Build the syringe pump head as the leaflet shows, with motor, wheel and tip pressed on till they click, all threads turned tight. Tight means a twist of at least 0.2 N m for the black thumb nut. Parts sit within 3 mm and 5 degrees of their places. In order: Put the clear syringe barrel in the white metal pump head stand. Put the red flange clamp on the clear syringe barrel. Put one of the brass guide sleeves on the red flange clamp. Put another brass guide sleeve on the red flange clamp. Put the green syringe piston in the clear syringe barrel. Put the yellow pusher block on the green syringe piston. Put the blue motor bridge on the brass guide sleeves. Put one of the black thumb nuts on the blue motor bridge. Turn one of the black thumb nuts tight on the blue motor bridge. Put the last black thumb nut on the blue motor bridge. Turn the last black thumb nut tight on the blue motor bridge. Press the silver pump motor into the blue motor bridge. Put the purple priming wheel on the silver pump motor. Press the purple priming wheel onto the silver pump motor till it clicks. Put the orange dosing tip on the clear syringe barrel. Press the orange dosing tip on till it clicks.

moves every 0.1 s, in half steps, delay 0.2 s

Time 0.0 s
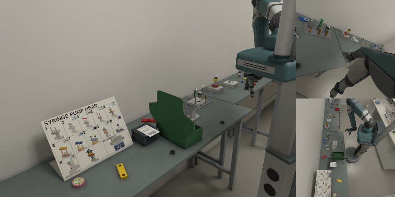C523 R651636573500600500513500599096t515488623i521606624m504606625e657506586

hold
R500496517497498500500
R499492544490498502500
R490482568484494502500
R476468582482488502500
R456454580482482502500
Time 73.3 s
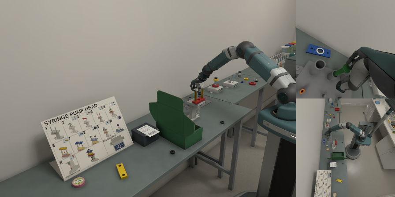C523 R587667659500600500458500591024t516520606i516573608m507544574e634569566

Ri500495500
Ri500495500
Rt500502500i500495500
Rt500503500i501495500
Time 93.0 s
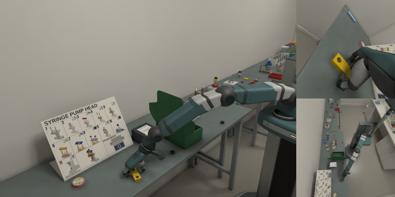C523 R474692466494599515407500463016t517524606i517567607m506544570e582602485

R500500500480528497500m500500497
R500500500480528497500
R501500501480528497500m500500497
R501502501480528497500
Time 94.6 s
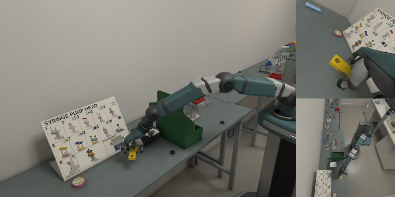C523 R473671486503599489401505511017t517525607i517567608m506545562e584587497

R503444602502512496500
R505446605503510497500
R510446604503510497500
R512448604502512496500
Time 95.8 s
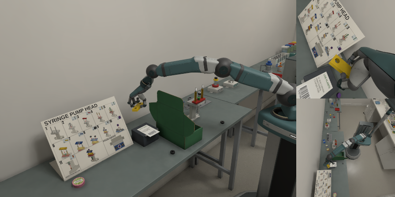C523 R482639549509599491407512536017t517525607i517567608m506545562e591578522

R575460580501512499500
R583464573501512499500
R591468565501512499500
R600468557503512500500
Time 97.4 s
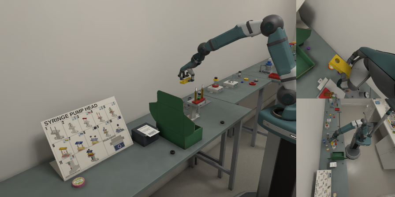C523 R562620588502600496428505569017t517525607i517567608m506545562e646531517

R554522507504508502500
R525524506503502500500
R508520503
hold
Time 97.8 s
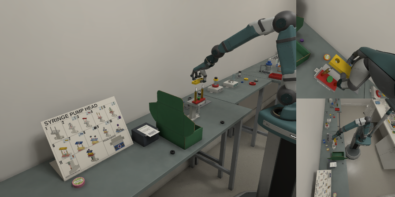C523 R577624590500600499433500574017t517525607i517567608m506545562e651529514

hold
hold
hold
R499510501
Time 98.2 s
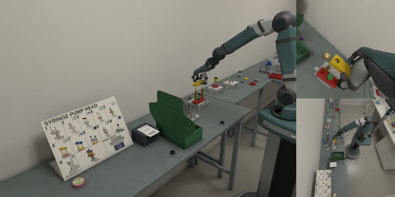C523 R578626590500600500433500574017t517525607i517567608m506545562e651529514

R499522501499500499500
R500530500
R500530500
R501530499
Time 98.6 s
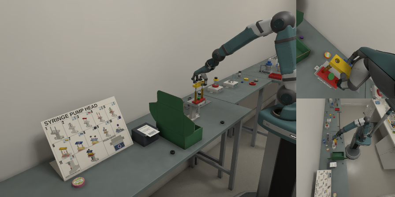C523 R577629590501600499433501574017t517525607i517567608m506545562e649530516

R501526499
R500520500
R500514500
R500510500
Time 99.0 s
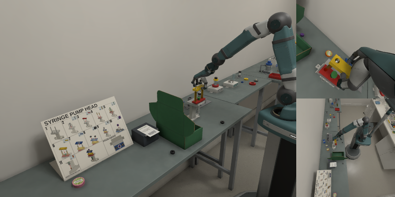C523 R578635590501600499433501574017t517525607i517567608m506545562e647530518

R500508500
R500510500
R500510500
hold
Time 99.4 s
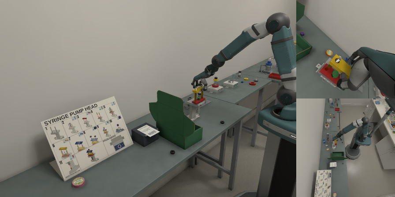C523 R578637590501600499433501574017t517525607i517567608m506545562e647531520

hold
hold
R500516500
R500534500
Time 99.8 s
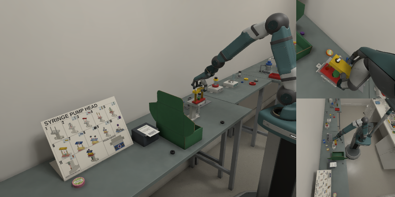C523 R578638590501600499433501574017t517525607i517567608m506545562e646531520

R501544499
R501540499
R501530499
R500522500
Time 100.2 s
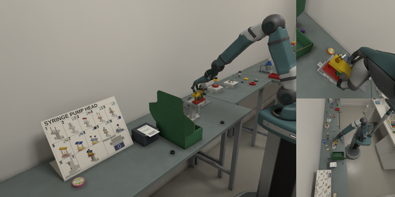C523 R578646590501600499433501574017t517525607i517567608m506545562e643533523

R500512500
hold
hold
Rt500503499i501496499
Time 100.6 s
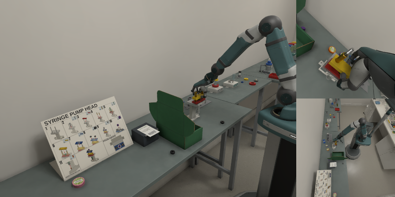C523 R578649590501600499433501574017t517525607i517567608m506545562e642534525

Rt500501500i500498500
Rt500499500i500501500
Rt500496500i500503500
Rt499494501i499505499
Rt499493500i499508499m500499505
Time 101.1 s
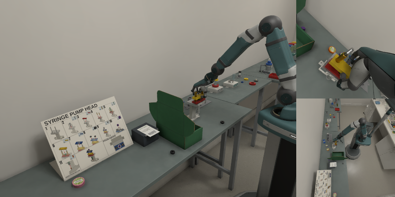C523 R578649590501600499433501574019t517523607i517569608m506545562e642534525

Rt499496499i499506499m500498507
Rt500499499i500503500m500499508
R500498500m500500506
R500488500m500500505
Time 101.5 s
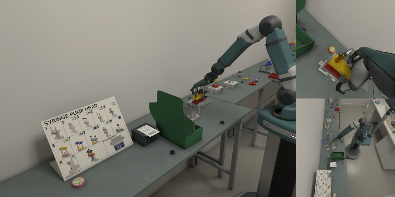C523 R578648590501600499433501574027t516517607i516576607m506543569e642534525

R500476500
R500480500
hold
hold
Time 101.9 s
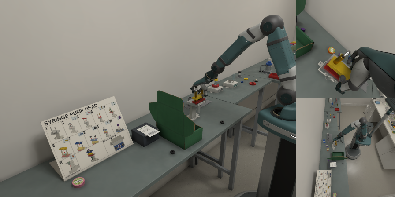C523 R578645590501600499433501574027t516518607i516576608m506543574e643533523

hold
R483478514506496503500t499497501i499503501
R465458530514492506500
R447452552522490509500
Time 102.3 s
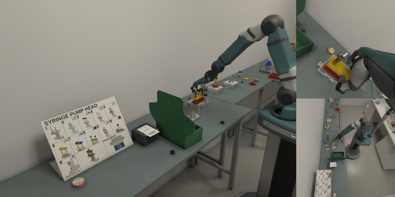C523 R576644591500600501432500574028t516517607i516577608m506543574e643533523

R439458566528488512500t500499501
R435480580529490511500
R438504589528490509500
R445530593527492505500
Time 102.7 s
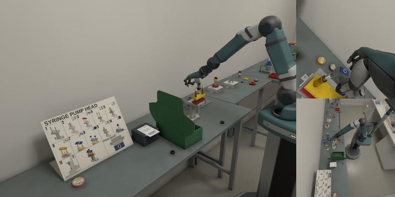C523 R564635604492598518427482566032t515515608i516579609m506543574e639535527

R453546593523494501500
R463560589516494496500
R472570587512494492500
R479578586507494487500
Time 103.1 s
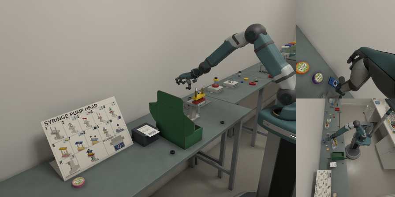C523 R554644624491594532424473559032t515514608i516579609m506543574e629547541

R488584583505494485500
R496588581501494480500
R502590578496494479500
R508588575494494476500
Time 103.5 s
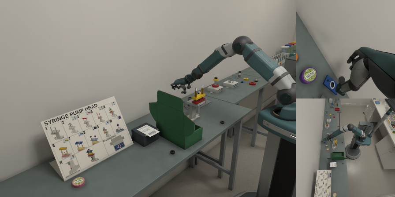C523 R550660641500594535419480555032t515514608i516579609m506543574e621564554

R513584570492494477500
R518570557492496480500
R519552540495498486500
R512526522496498493500
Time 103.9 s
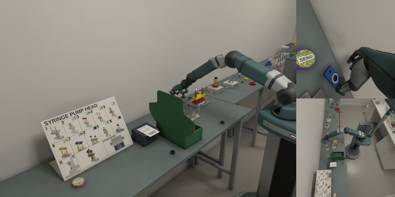C523 R553677655514595529415497552032t515514608i516579609m506543574e618586565

R504508507
hold
R500500500
R501502501
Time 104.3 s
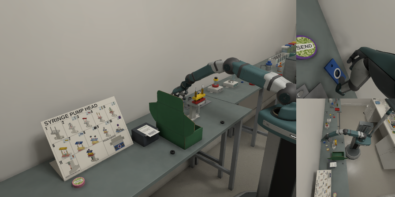C523 R554681658517594528414500552032t515514608i516579609m506543574e618591567

R504516504
R505530509
R508540512503500500500
R508540512501502501500
R507536510500502500500
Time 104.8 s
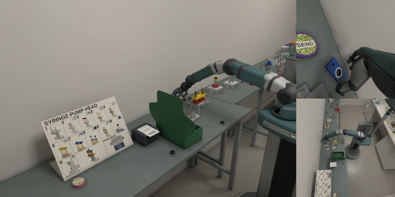C523 R555685659518594528415500552032t515514608i516579609m506543574e618596568

R505528509
R504518504
hold
hold
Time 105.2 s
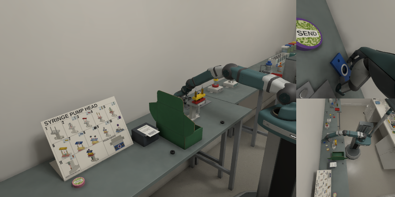C523 R556692662518594528415500553032t515515608i516579608m506543574e618602569

Rt501505498i501495499
hold
hold
Rt501505500i501495500
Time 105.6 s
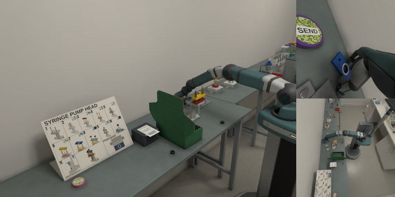C523 R557692662518594528415500553027t516518607i516576608m506543574e618602569

Rt500501500i500498500
Rt500503499i500496499m500500497
R500500500497504503500
R499502501491512505500t500505499i501495499m500500497
R496502501486520511500m500500497
R494500500483528514500m500500497
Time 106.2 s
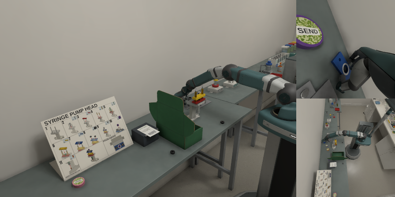C523 R556692661517595527416500555025t516519606i516574607m506543571e618603569

R496500498481530518500m500500497
R496500498483532516500i500496499m500500497
R496500498484532518500
R494502497485532519500t501504499m500500497
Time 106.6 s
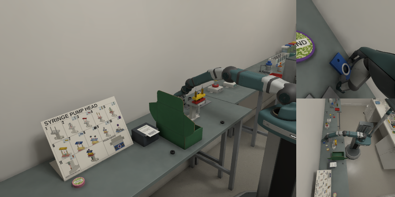C523 R555692661511599511429500570024t516519607i517574608m506543568e618606570

R494502497485532519500
R494500497487532521500
R496500498489530521500m500501498
R496500498491526520500
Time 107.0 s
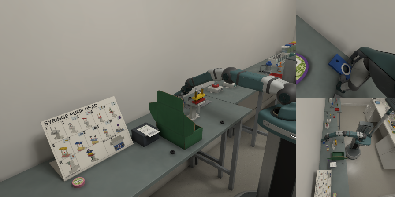C523 R554692660498600499447500585024t516520606i516574607m506544565e618606570

R497488497494520514500
R499466496
R501438483501498501500
R500416462503492497500
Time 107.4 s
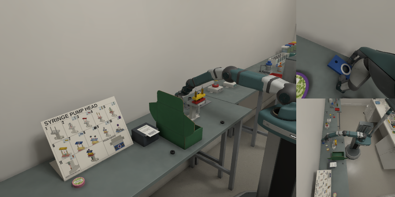C523 R552691659486599495462500593025t516519606i516574607m506544563e619601569

R499404443503490497500
R502404435503488497500
R508406429502488496500
R514408427502488496500
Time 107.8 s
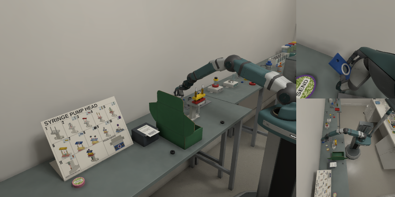C523 R553674650487599496457498590025t516519607i516574607m506545563e620578563

R518410423500490494500
R521414420500490494500
R526418420500490494500
R529420417500490494500
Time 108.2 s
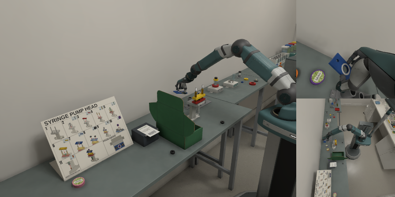C523 R556655635490599497451498587025t516519607i516574607m506544563e626557551

R531424416500490494500
R532426415500490494500
R537428413500490494500
R539432413500490494500
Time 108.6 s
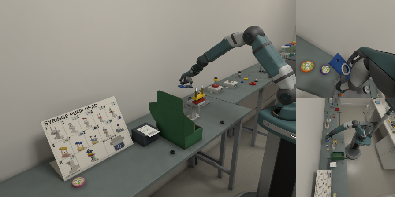C523 R563639619493600498445498583025t516519607i516574607m506544563e635541536

R541438412500488494500
R541446409502488493500
R538464420502488493500
R529490440500488494500
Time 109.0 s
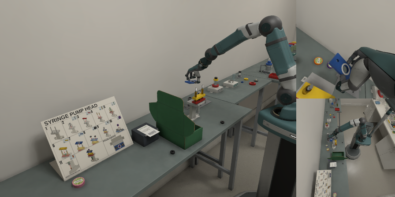C523 R572625601496600499439498579025t516519607i516574607m506544563e647531520

R515512464500492494500
R505522485
R502518496
R500510500
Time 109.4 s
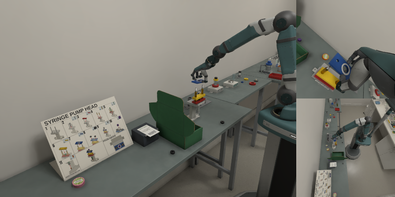C523 R578624590499600500433500575025t516519607i516574607m506544563e652529514

hold
hold
hold
R500510500500496497500
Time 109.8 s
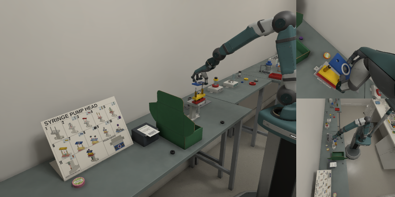C523 R578626590500600500433500575025t516519607i516574607m506544563e651529515

R500520500
R500520500500496497500
R500514500
R500510500
R500510500
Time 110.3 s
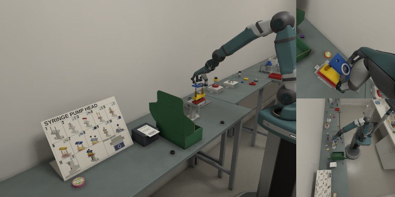C523 R578629590502600500432501573025t516519607i516574607m506544563e649529516

R500510500
R501510499
hold
R500502500
